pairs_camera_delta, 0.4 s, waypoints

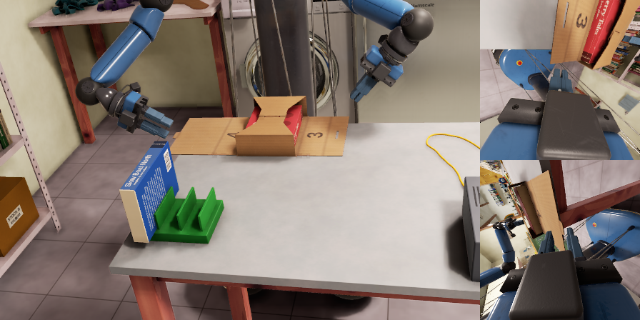R -199 -86 1536, 90 44 2, -37 73 57, 28. L 296 -165 1460, -53 68 51, -82 -56 -12, 3. Base. Camera 700, -13 -85 -51

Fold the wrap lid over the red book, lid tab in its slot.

R: position x=+0 y=+1 z=+0 rotation rx=+0.0 ry=+0.0 rz=+0.1 | L: position x=+11 y=+2 z=+3 rotation rx=+0.2 ry=-1.3 rz=+1.6 grip=+4 | base forward=+0 left=+0 turn_left=+0.0
